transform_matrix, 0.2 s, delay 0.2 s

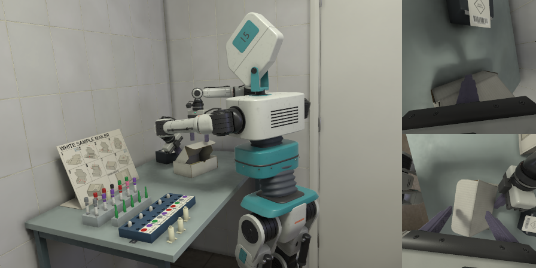R 523 36 196, -6 6 -100, 98 20 -4, 102. L 642 76 63, 11 -55 -83, 17 -81 56, 0. Base. Camera -904 989 559, 81 -55 -19, -57 -82 -6
right matrix: -0.199 0.978 -0.057 0.523 0.977 0.203 0.063 0.036 0.073 -0.043 -0.996 0.196; gripper: 0.102
left matrix: 0.980 0.167 0.113 0.642 0.201 -0.811 -0.549 0.076 0.000 0.561 -0.828 0.063; gripper: 0.000
base: 0.000 0.000 0.000

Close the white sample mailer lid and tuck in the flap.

right matrix: -0.196 0.980 -0.021 0.525 0.978 0.197 0.069 0.036 0.072 -0.007 -0.997 0.177; gripper: 0.058
left matrix: 0.980 0.166 0.113 0.641 0.201 -0.811 -0.549 0.076 0.000 0.561 -0.828 0.064
